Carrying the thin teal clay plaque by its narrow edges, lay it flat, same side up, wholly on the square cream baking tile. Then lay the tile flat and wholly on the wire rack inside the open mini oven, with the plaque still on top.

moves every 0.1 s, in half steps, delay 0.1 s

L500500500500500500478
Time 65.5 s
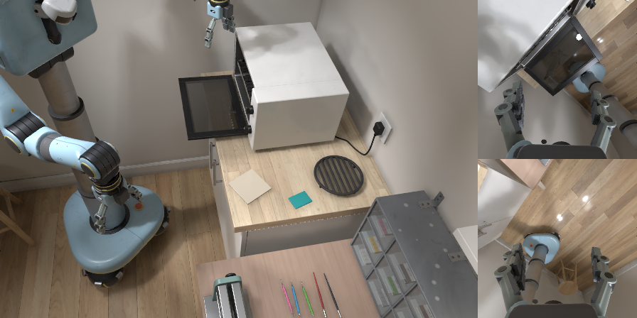C551 R434730386501600499444500417104e371701429 L493705551500600500444500417104e449666615

L508498484494500500500
L521494458482498500500
L540488431472498499500
L554484407464500497500
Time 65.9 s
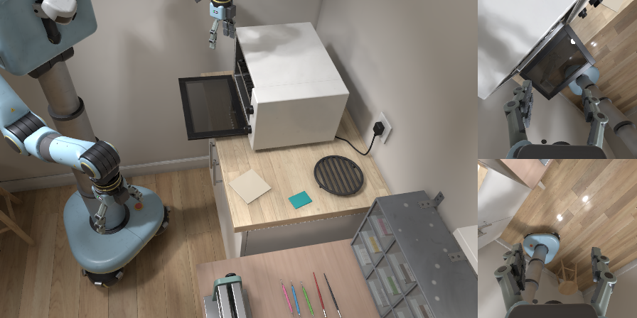C551 R434730387501600499444500417104e371701429 L498704543500599488445490417082e450673608

L562480393462502495500
L562476391464504491500
L562474393468506489500
L562474395474508487500
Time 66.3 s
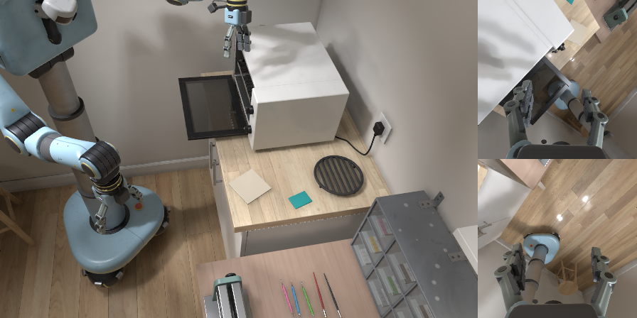C551 R434730387501600499444500417104e371701429 L513698517504592460440470426082e456685586

L564474395478508488500
L562472393480508486500
L562472395484506484500
L562474397488506484500
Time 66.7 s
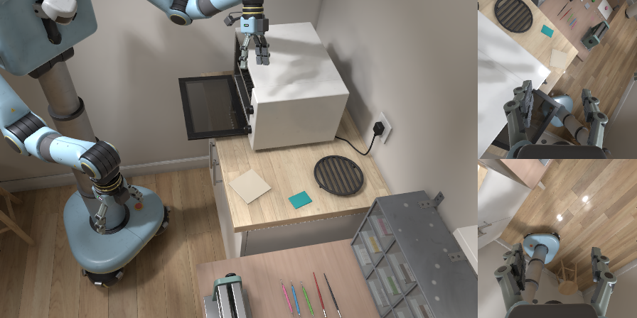C551 R434731386500600499444500417104e371701429 L527692494509585448433466434082e462686561

L560476397492504482500
L560476395496502480500
L562476395500502478500
R498498500 L562478397503500476500
